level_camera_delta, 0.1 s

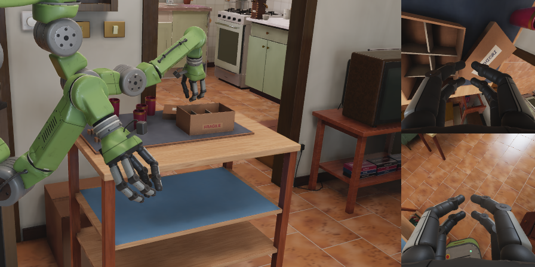R -86 474 968, 58 78 -25, -42 2 -91, 10, tips 18 -13 147, 18 13 146, -18 13 146, -18 -13 146. L -1 494 1877, 2 94 33, -57 -26 78, 10, tips 18 13 146, 18 -13 147, -18 -13 147, -18 13 146. Base. Camera 618, 2 33 94, 100 -6 0

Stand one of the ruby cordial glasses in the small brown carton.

R500500500500500500501t500500499i500500500m500500501r500500501 L483499510500458481501t500499500i500500500m500500500r500500500 B500500500
